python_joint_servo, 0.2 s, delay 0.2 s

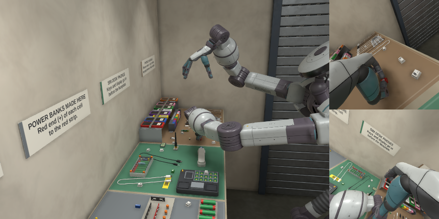R joints 125 37 -51 101 68 -112 51, 722 -151 485, 0 0 -100, 100 0 0, 119, tips 21 -14 152, 30 130 154, 6 130 155. L joints 107 -2 -87 62 101 -57 -40, 729 -338 5, 0 0 -100, 13 99 0, 0, tips 24 -42 133, 27 -72 135, 9 -54 88. Torso joints 412. Base. Camera 599 1330 773, 20 -93 -31, -98 -20 -4
right.servo_j([2.178, 0.641, -0.885, 1.769, 1.186, -1.960, 0.897])
right.gripper.move(0.119)
right.move_thumb(0.021, -0.014, 0.152)
right.move_index(0.030, 0.130, 0.154)
right.move_middle(0.006, 0.130, 0.155)
left.servo_j([1.871, -0.041, -1.521, 1.085, 1.758, -1.001, -0.707])
left.gripper.move(0.000)
left.move_thumb(0.024, -0.042, 0.133)
left.move_index(0.027, -0.072, 0.135)
left.move_middle(0.009, -0.054, 0.088)
torso.move(0.412)
base.move(0.000, 0.000, 0.000)

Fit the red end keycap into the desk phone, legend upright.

left.servo_j([1.879, -0.039, -1.515, 1.092, 1.758, -1.008, -0.699])
left.move_thumb(0.025, -0.047, 0.132)
left.move_index(0.028, -0.068, 0.133)
left.move_middle(0.009, -0.054, 0.081)
